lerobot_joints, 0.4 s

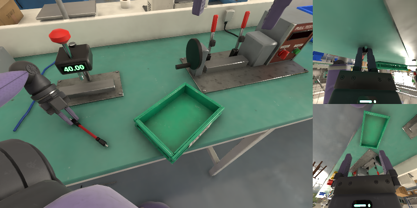R joints 136 -4 -82 55 -58 115 -110, 322 59 363, 0 0 -100, 0 100 0, 68. L joints -33 69 35 78 102 -95 -118, 206 414 17, -3 -50 -86, 100 -6 0, 12. Torso joints 305. Camera 119 42 421, 55 31 -78, 50 -87 0
{"right_j1.pos": 135.9, "right_j2.pos": -4.0, "right_j3.pos": -81.5, "right_j4.pos": 55.4, "right_j5.pos": -58.1, "right_j6.pos": 114.5, "right_j7.pos": -110.5, "right_grip.pos": 100, "left_j1.pos": -33.0, "left_j2.pos": 69.0, "left_j3.pos": 34.9, "left_j4.pos": 78.2, "left_j5.pos": 102.0, "left_j6.pos": -94.6, "left_j7.pos": -118.3, "left_grip.pos": 17, "t1.pos": 304.6}

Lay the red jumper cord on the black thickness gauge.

{"right_j1.pos": 135.9, "right_j2.pos": -3.9, "right_j3.pos": -81.5, "right_j4.pos": 55.4, "right_j5.pos": -58.1, "right_j6.pos": 114.5, "right_j7.pos": -110.5, "right_grip.pos": 100, "left_j1.pos": -35.3, "left_j2.pos": 67.2, "left_j3.pos": 45.1, "left_j4.pos": 81.0, "left_j5.pos": 101.0, "left_j6.pos": -99.4, "left_j7.pos": -112.7, "left_grip.pos": 0, "t1.pos": 304.6}
